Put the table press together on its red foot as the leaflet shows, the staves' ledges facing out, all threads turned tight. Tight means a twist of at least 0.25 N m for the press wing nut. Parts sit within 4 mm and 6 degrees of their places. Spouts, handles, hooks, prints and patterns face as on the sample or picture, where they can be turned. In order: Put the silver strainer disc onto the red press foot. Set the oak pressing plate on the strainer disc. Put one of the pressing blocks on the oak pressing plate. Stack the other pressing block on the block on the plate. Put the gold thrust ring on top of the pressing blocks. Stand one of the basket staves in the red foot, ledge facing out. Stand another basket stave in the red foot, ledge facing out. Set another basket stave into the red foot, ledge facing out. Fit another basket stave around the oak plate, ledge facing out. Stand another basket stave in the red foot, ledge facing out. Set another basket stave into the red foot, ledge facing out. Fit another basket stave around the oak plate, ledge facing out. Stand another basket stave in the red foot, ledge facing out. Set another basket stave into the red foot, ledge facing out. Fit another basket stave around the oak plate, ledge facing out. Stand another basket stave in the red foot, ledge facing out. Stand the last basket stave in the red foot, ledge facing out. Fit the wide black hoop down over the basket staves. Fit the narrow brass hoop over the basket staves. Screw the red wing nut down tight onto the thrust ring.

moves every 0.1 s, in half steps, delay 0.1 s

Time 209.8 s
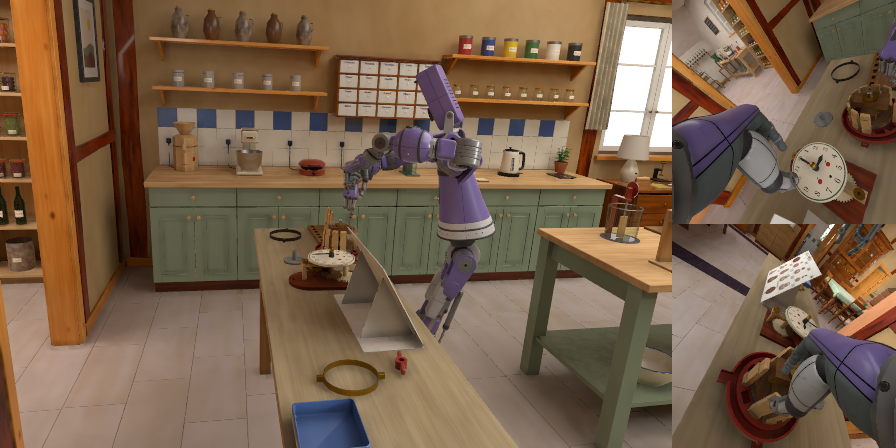C516 R524646814494600499488498401021t514521624i515572626m506543573r490541565e573597895 L523600718500600500591500459021t515478624i515428625m506457574r490460566e613555680

R483494571501536510500m500501501
R483500573502536508500
R485506573502536508500
R482510576503536510500
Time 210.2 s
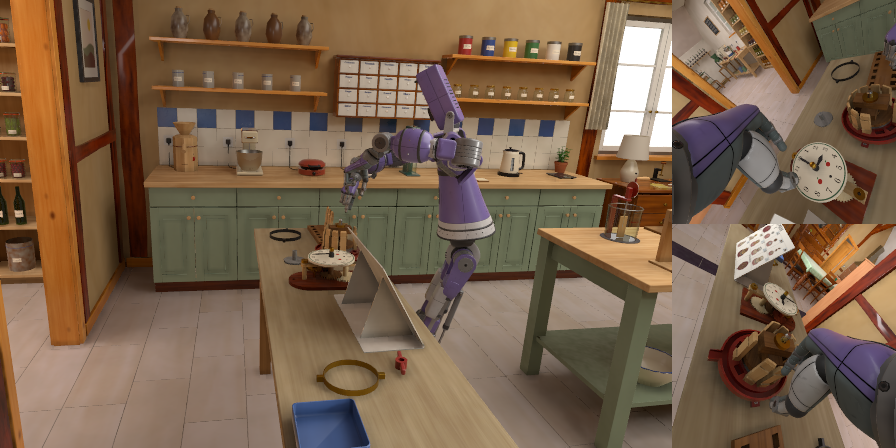C516 R521645830488599503462498407021t514521624i515572626m506544574r490540566e581594906 L523600718500600500591500459021t515478624i515428625m506457574r490460566e613555680

R481514578503536510500
R479514579504536507500
R479516579504536507500
R475516580504536507500
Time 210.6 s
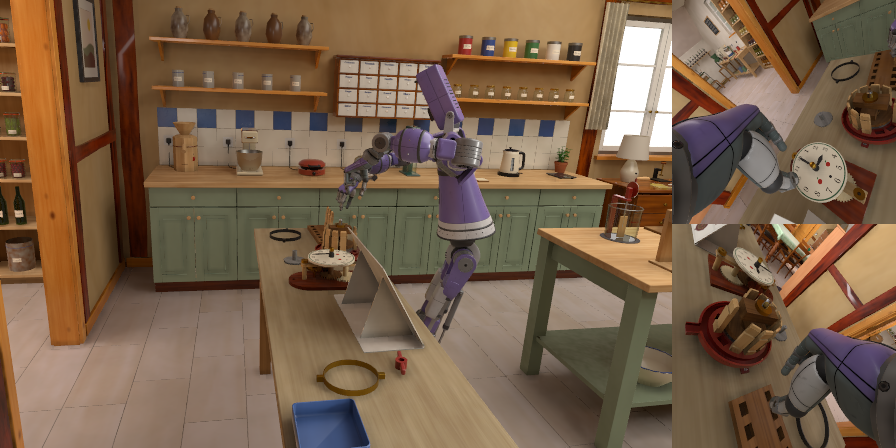C516 R517647846483598509440497420021t514521624i515572626m506544574r490540566e590594913 L523600718500600500591500459021t515478624i515428625m506457574r490460566e613555680

R473518580507538509500
R472520579508538508500e518502512
R473520574506536507500
R473518572506536507500
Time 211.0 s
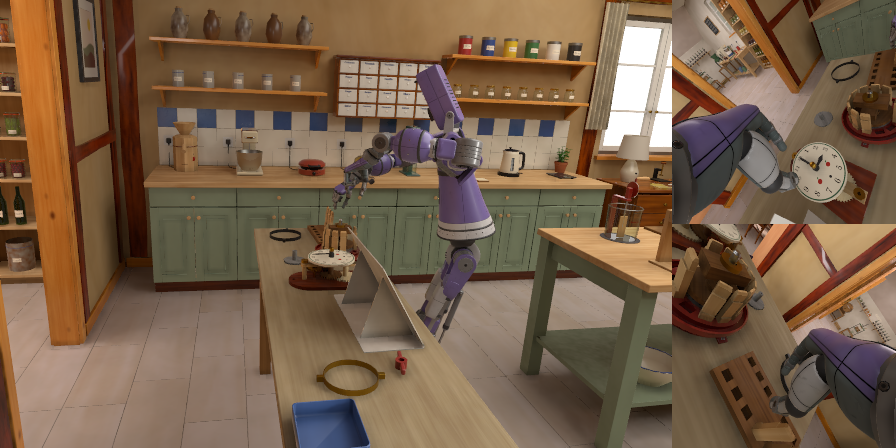C516 R511651863481597518421496439021t514521624i515572626m506544574r490540566e595595916 L523600718500600500591500459021t515478624i515428625m506457574r490460566e613555680

R472520568508536506500
R473520560508536506500
R477522550507534504500
R485524533507528502500
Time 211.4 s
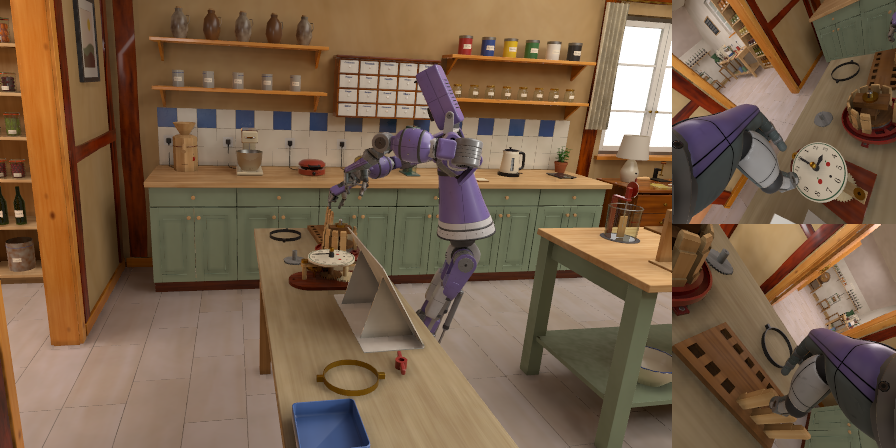C516 R505655877483595527408495462021t514521624i515572626m506544574r490540566e596597916 L523600718500600500591500459021t515478624i515428625m506457574r490460566e613555680

R491530519505520503500
R495534505503510503500
R499536502502504501500
R500522500
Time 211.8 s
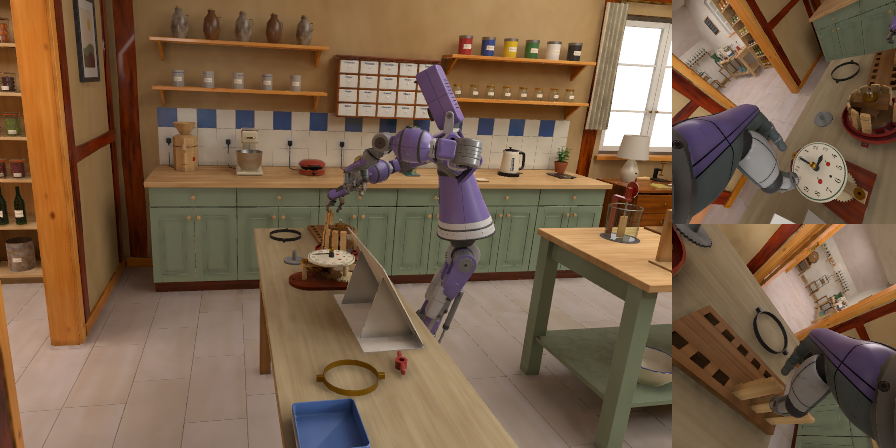C516 R504661881486594531404494473021t514522624i515572626m506544574r490540566e595601914 L523600718500600500591500459021t515478624i515428625m506457574r490460566e613555680

R501510498
hold
hold
R498500499
